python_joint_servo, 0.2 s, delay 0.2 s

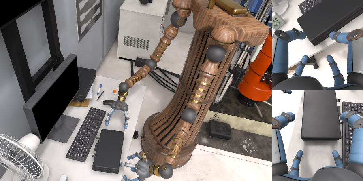R joints 14 18 -50 87 34 -55 102, 694 167 114, 38 63 -68, 44 -77 -46, 170, tips 0 -94 179, 94 0 179, 0 95 179, -94 0 179. L joints 39 26 3 59 54 -86 22, 726 501 84, 56 -60 -57, -49 -80 35, 100, tips 0 60 179, 59 0 179, 0 -60 179, -59 0 179. Torso joints 468. Camera 1068 1127 1407, -34 -66 -67, -92 37 10
right.servo_j([0.253, 0.313, -0.881, 1.520, 0.587, -0.963, 1.778])
right.gripper.move(0.170)
right.move_thumb(0.000, -0.094, 0.179)
right.move_index(0.094, 0.000, 0.179)
right.move_middle(0.000, 0.095, 0.179)
right.move_ring(-0.094, 0.000, 0.179)
left.servo_j([0.689, 0.462, 0.060, 1.026, 0.941, -1.507, 0.377])
left.gripper.move(0.100)
left.move_thumb(0.000, 0.060, 0.179)
left.move_index(0.059, 0.000, 0.179)
left.move_middle(0.000, -0.060, 0.179)
left.move_ring(-0.059, 0.000, 0.179)
torso.move(0.468)

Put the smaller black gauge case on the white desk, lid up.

right.servo_j([0.226, 0.342, -0.875, 1.451, 0.613, -0.918, 1.766])
right.move_thumb(0.000, -0.095, 0.179)
right.move_middle(0.000, 0.094, 0.179)
right.move_ring(-0.095, 0.000, 0.179)
left.servo_j([0.654, 0.486, 0.057, 0.969, 0.945, -1.457, 0.370])
